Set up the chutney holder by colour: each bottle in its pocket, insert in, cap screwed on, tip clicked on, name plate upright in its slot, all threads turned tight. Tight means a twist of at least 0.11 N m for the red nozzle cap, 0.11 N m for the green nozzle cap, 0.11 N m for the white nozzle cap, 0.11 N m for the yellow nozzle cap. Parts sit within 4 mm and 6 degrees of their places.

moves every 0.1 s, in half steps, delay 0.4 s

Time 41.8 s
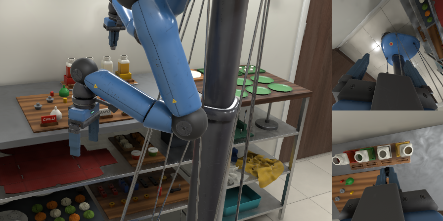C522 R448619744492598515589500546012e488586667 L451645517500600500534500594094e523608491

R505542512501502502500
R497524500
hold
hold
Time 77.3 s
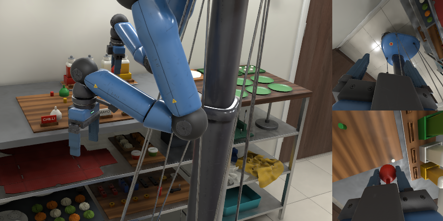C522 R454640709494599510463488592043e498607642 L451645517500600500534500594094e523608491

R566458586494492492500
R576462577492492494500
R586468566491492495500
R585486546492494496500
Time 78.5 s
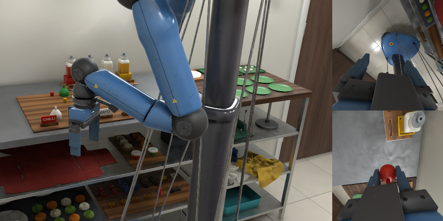C522 R491627749501600501449500586043e507587672 L451645517500600500534500594094e523608491

B499501510
R499498498 B497503526
B495506543
B494507555
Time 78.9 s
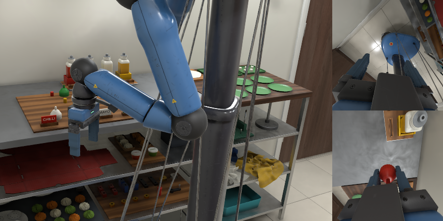C522 R491627749501600501449499586043e507587672 L451645517500600500534500594094e523608491

B493508561
B493508561
B493507556
B495505545
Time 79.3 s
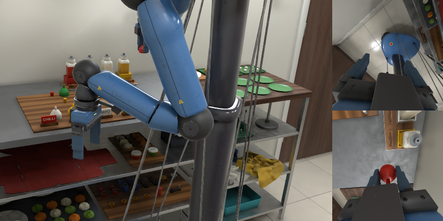C522 R473627744500600501441500581043e493587667 L455645508500600500525500597094e531608489

B497504530
B499501514
B500498512
B502495525
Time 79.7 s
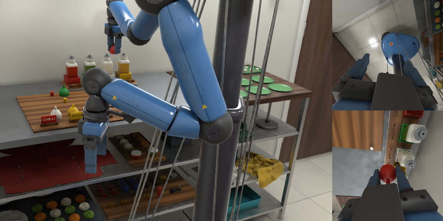C522 R441627727501600501427499569043e475587657 L465645492500600500507500600094e543608487

B503493542
B504491555
B505491562
B505491562
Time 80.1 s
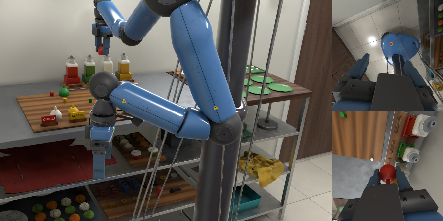C522 R431627722500600501423499564043e469587654 L469645489500600500501500600094e546608489

B504491556
B503493544
B502496528
B500499511
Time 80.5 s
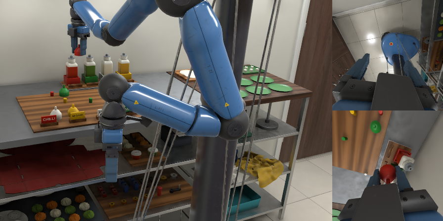C522 R399627707500600501414500550043e447587646 L476645484500600500484500599094e553608498

hold
hold
hold
hold
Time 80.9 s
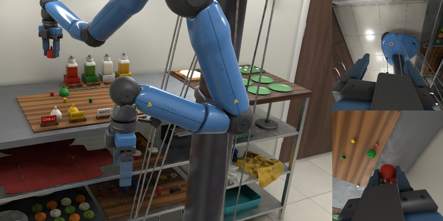C522 R379627694500600501408500540043e437587641 L482645482500600500473500596094e557608503

hold
hold
hold
hold
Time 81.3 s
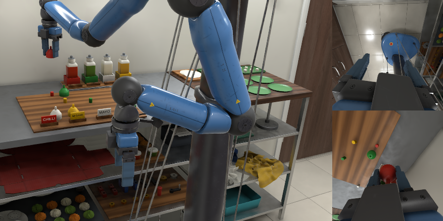C522 R380627694500600501408499540043e437587641 L483645481500600500473500596094e557608503

hold
hold
R502484506
R506466516501498502500
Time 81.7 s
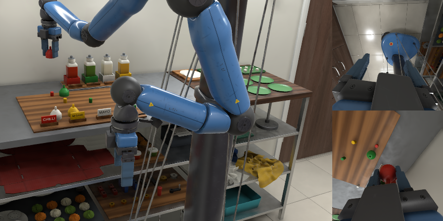C522 R380627694500600501408500540043e437587641 L482645482500600500473500596094e557608503

R515454537504498505500
R527454558508498506500
R537466573507496505500
R545484582504494502500
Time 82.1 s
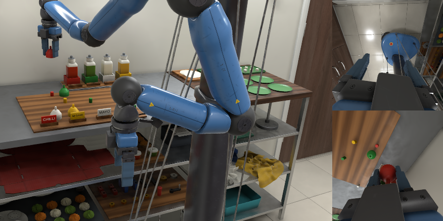C522 R380624695500600502408499540043e437586642 L482645482500600500473500596094e557608503

R548506583499494498500
R544524575496496495500
R534544560495496494500
R524554545495496494500
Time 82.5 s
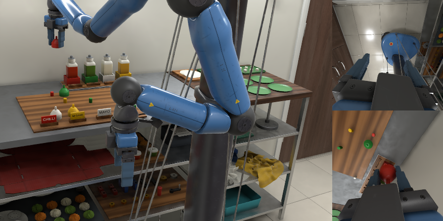C522 R387616708496600506407494537043e440582650 L482645481500600500473500596094e557608503

R512550524
R502538506500500500500
R500520497
hold
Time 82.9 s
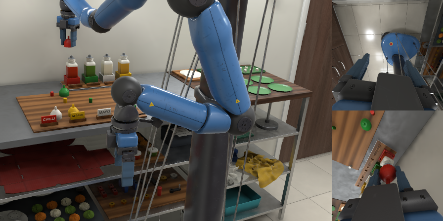C522 R395623724499600502406499534043e442573659 L482645482500600500473500596094e557608503

R500500500
hold
hold
R500506500
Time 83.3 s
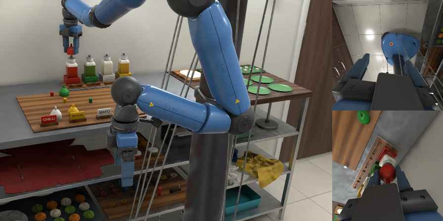C522 R396630725500600501406500533043e442573659 L482645482500600500473500596094e557608503

R502516499497498500500
R502522499
R500526500
R500524500
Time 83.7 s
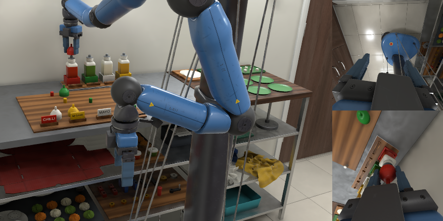C522 R396630726500600501406500533043e442572660 L482645482500600500473500596094e557608503

R500518500
R500512500
R500508500501506502500
R500502500500526500500
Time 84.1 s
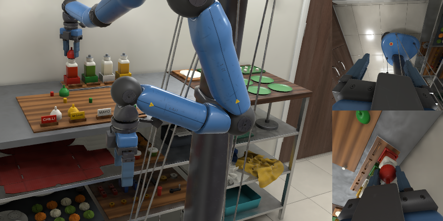C522 R397636725500600500405500533043e442571660 L482645482500600500473500596094e557608503

R500502500500552500500
R500502500500576500500
R500502500500594500500
R500502500500600500500
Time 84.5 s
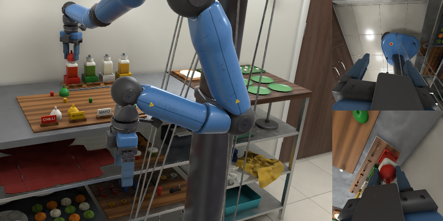C522 R397638726500600500407500537043e442571660 L482645482500600500473500596094e557608503

R502502499500602500500
R502502499500602500500
R502502499498602501500
R500502500498602501500
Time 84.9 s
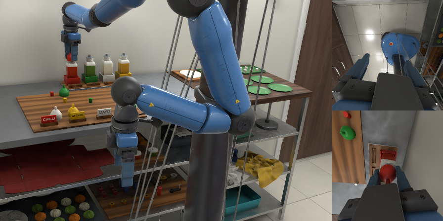C522 R396638726500600500445500583043e442571660 L482645482500600500473500596094e557608503

R500502500500602500500
R502502499500602500500
R502502499498602501500
R500502500498602501500
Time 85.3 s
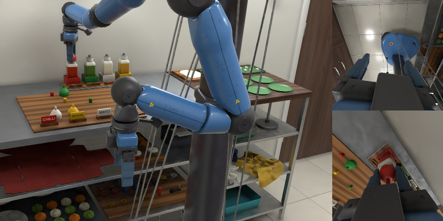C522 R396638726500600500519500598043e442571660 L482645482500600500473500596094e557608503

R500502500500602500500
R500502497500602500500
R500502497498602501500
R499502498498602501500
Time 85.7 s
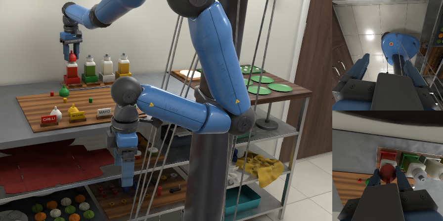C522 R397638726500600501583500556043e442571660 L482645482500600500473500596094e557608503

R500502500500602500500
R499502498500602500500
R499502498500602500500
R500502500498602501500
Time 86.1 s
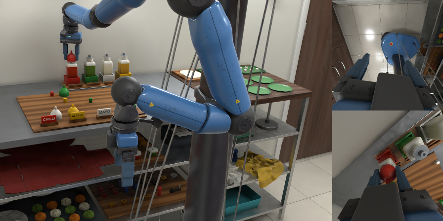C522 R397638726500600501598500482043e442571660 L482645482500600500473500596094e557608503

R500502500498600501500
R499502498500584500500
R499502498500564500500
R499502498500538500500
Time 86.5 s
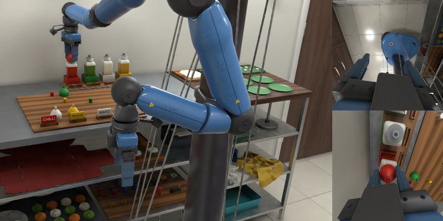C522 R397638726500600501557500418043e442571660 L482645482500600500473500596094e557608503

hold
hold
hold
R500502500500498500513
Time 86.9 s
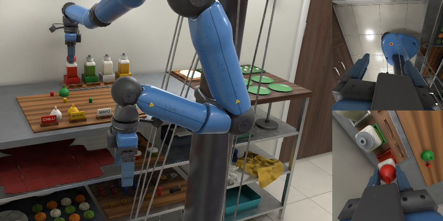C522 R397639726500600500504500400043e442571660 L483645482500600500473500596094e557608503

hold
hold
hold
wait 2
R500498500500482500500
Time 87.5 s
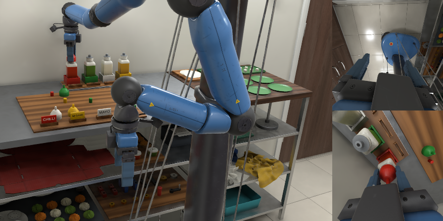C522 R397639725500600500501500400048e442571660 L483645482500600500473500596094e557608503

R500498500500452500500
R500498500500422500500
R500500500500404500500
R500500500500394500500
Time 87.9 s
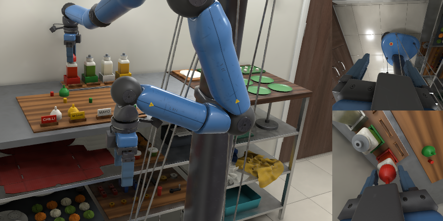C522 R397639726500600500504500400056e442571660 L482645482500600500473500596094e557608503

R500498500500392500500
R500498500500392500500
R500500500500390500500
R500500500499390498500
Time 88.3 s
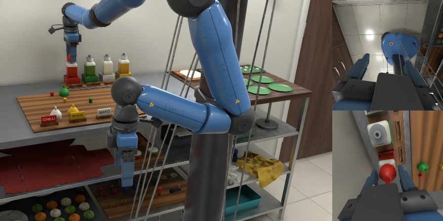C522 R396639726500600500561500421056e442571660 L482645482500600500473500596094e557608503

R500498500499392498500
R500498500500392500500
R502500499500392500500
R502500499500390500500
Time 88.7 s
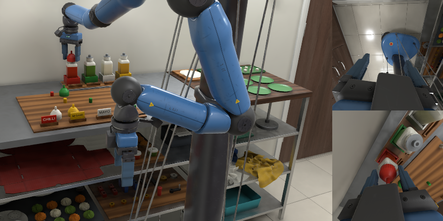C522 R396639726500600500600500492056e442571660 L482645482500600500473500596094e557608503

R500500500500390500500
R500500500500398500500
R500498500500412500500
R500500500500438500500
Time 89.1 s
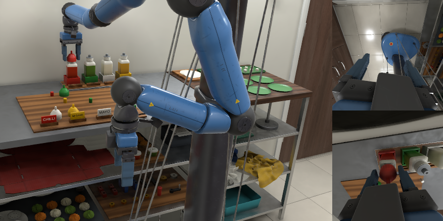C522 R397639726500600500574500568056e442571660 L482645482500600500473500596094e557608503

R500500500500472500500
hold
R500498500500500500500
R500500500500500500484
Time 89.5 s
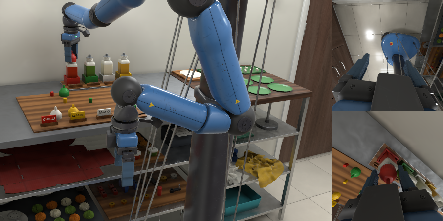C522 R396639726500600500511500599056e442571660 L482645482500600500473500596094e557608503

hold
hold
hold
hold
hold
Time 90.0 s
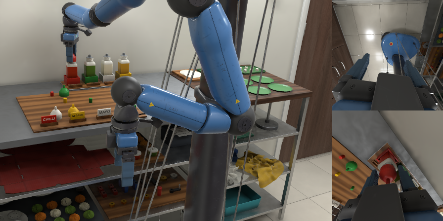C522 R396639726500600500504500600056e442571660 L482645482500600500473500596094e557608503

R502498499500514500496
R502498499500540500500
R500498500500566500500
R500498500500588500500
R502498499500598500500
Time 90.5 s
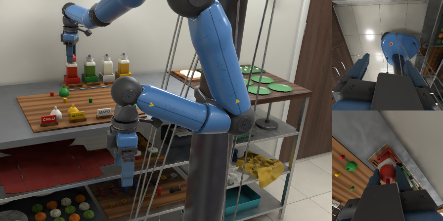C522 R396639726500600500506500600043e442571660 L482645482500600500473500596094e557608503

R502498499500602500500
R502498499500604500500
R502498499500604500500
R502498499500602500500
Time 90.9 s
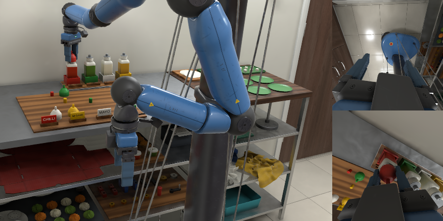C522 R396639726500600500557500582043e442571660 L482645482500600500473500596094e557608503

R502498499500604500500
R500498500500604500500
R499498498500604500500
R500498497500604500500
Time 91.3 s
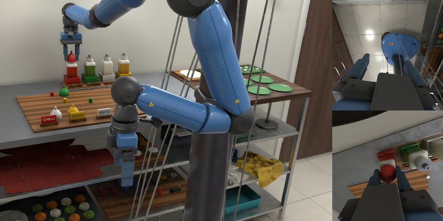C522 R397639726500600501598500518043e442572660 L482645482500600500473500596094e557608503

R502498499498602501500
R500498500498594501500
R499498498500578500500
R499498498500552500500
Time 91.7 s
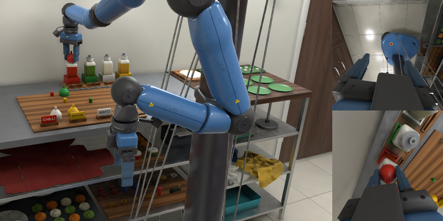C522 R397639726500600501582500443043e442571660 L482645482500600500473500596094e557608503

R500498500500522500500
hold
hold
hold
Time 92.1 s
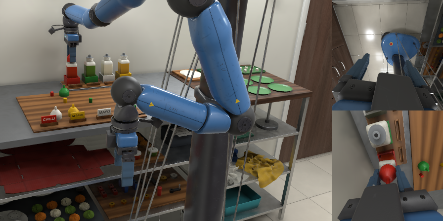C522 R397639726500600500531500405043e442571660 L482645482500600500473500596094e557608503

hold
R500496497
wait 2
R500496500498502501513
hold
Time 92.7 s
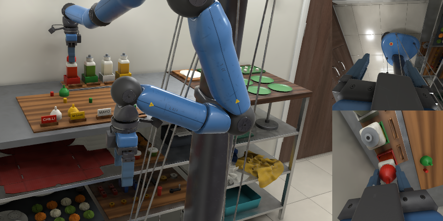C522 R397639726500600500526500404043e442571660 L482645482500600500473500596094e557608503

R502496499500500500500
hold
hold
hold
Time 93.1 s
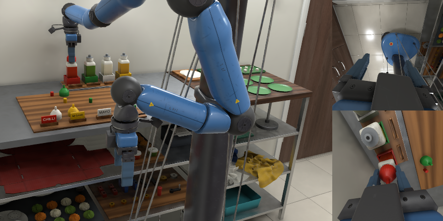C522 R397639726500600500526500403043e442571660 L482645482500600500473500596094e557608503

R500500500500496500500
R500500500500474500500
R500500500500448500500
R500500500500422500500
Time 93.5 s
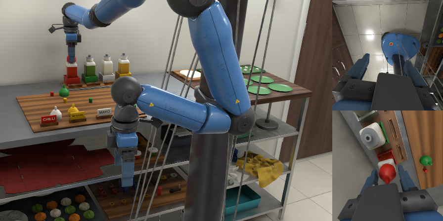C522 R397639725500600500526500403056e442571660 L482645482500600500473500596094e557608503

R500500500500404500500
R500500500500398500500
R500500500500398500500
R500498500500398500500
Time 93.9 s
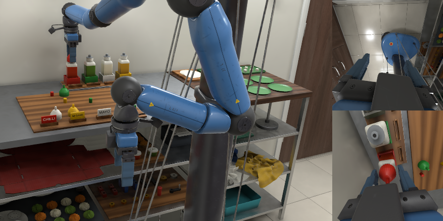C522 R397639726500600500552500414056e442571660 L482645482500600500473500596094e557608503

R500498500500396500500
R502500499500396500500
R502500499500398500500
R500500500500398500500
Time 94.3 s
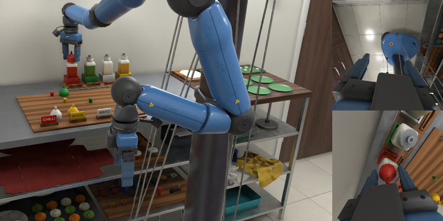C522 R397639726500600500597500475056e442571660 L482645482500600500473500596094e557608503

R500498500500396500500
R500498500500396500500
R500500500502400499500
R500500500502414499500
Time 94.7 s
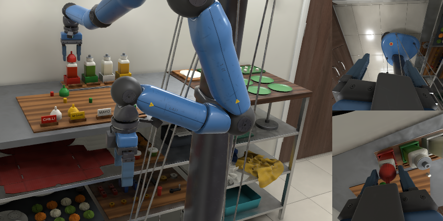C522 R397639725499600500586500551056e442572660 L482645482500600500473500596094e557608503

R500500500500434500500
R500498500500464500500
R500498500500488500500
hold
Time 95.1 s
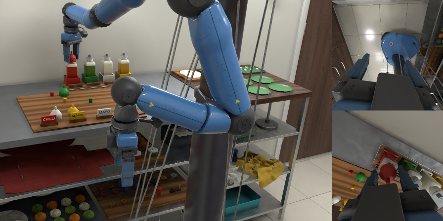C522 R397639726500600500527500596056e442572660 L482645482500600500473500596094e557608503

R500500500500500500484
hold
hold
hold
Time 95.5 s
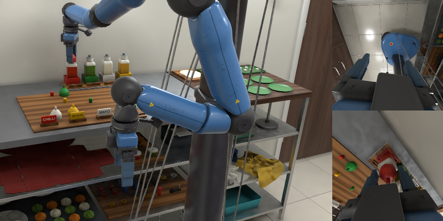C522 R397639726500600500504500600056e442571660 L482645482500600500473500596094e557608503

hold
hold
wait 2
R502498499500506500500
R502498499500526500496
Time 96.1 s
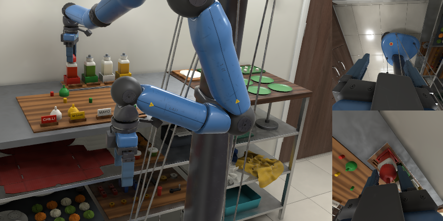C522 R397639726500600500504500600043e442571660 L482645482500600500473500596094e557608503

R500498500500552500500
R500498500500578500500
R500498500500594500500
R500498500500602500500
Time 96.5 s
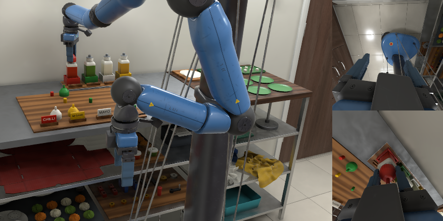C522 R397639726500600500513500599042e442572660 L482645482500600500473500596094e557608503

R502498499500604500500
R502498499500604500500
R502498499500604500500
R502498499500604500500
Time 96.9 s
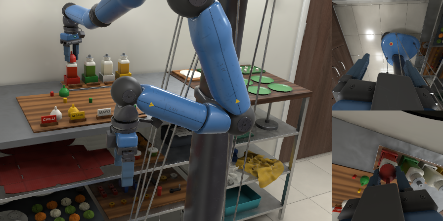C522 R396639726500600500572500570042e442571660 L482645482500600500473500596094e557608503

R502498499500602500500
R502498499500602500500
R500498500500604500500
R500498500500604500500
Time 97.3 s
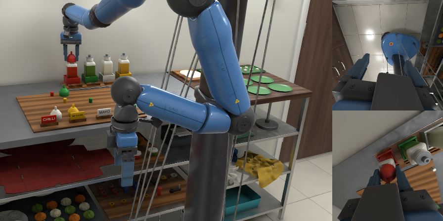C522 R397639726500600500600500498042e442572660 L482645482500600500473500596094e557608503

R502498499500602500500
R502498499500586500500
R502498499500568500500
R502498499500540500500
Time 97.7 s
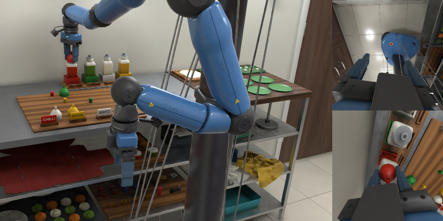C522 R397639726500600500570500428042e442571660 L482645482500600500473500596094e557608503

hold
hold
R502498499500490500500
R502498499500482500516
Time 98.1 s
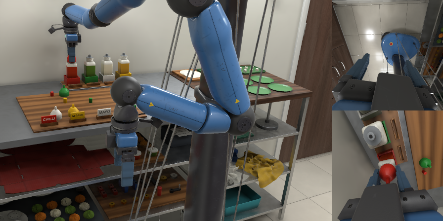C522 R396639726500600500527500404043e442571660 L482645482500600500473500596094e557608503

R500498500500486500500
R500498500
hold
hold
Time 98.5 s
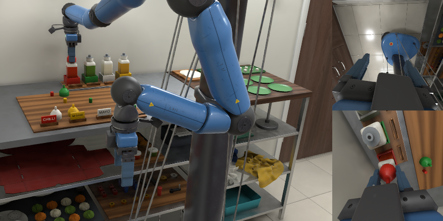C522 R397639726500600500533500406043e442571660 L482645482500600500473500596094e557608503

hold
R500496500
R500478500
R500458497500496500500
